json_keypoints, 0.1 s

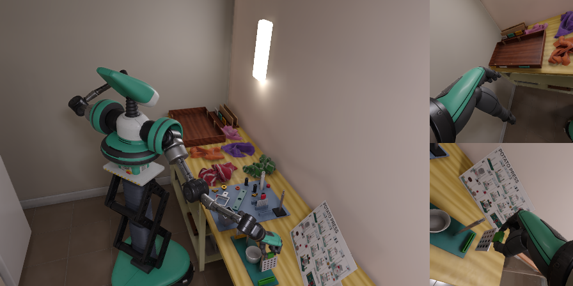R -135 -848 1036, -7 -20 -98, 76 -65 7, 13, tips 15 26 124, 15 64 126, 7 45 62, -10 43 56, -22 42 51. L 394 313 1250, 0 0 -100, -100 0 0, 96, tips 15 12 123, 21 -106 124, 4 -106 125, -13 -107 122, -28 -104 102. Base. Camera -960 -1010 2044, 75 41 -52, 50 -86 4
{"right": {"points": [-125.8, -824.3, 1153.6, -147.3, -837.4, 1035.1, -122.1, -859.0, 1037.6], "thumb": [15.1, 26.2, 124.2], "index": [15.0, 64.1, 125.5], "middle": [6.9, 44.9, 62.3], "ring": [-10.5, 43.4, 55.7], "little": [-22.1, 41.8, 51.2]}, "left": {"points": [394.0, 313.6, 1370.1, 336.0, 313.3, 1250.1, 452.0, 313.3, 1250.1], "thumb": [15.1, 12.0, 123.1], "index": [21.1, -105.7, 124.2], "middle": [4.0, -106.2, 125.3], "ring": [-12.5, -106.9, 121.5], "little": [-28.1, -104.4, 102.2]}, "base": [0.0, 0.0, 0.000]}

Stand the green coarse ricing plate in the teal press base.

{"right": {"points": [-126.0, -823.4, 1114.5, -142.6, -841.2, 996.6, -127.5, -854.2, 998.1], "thumb": [16.1, 40.6, 120.3], "index": [17.2, 48.9, 120.4], "middle": [6.9, 44.9, 62.2], "ring": [-10.7, 43.7, 55.4], "little": [-21.6, 41.7, 51.2]}, "left": {"points": [393.8, 313.9, 1370.1, 335.9, 313.7, 1250.1, 451.9, 313.6, 1250.2]}, "base": [0.0, 0.1, 0.000]}
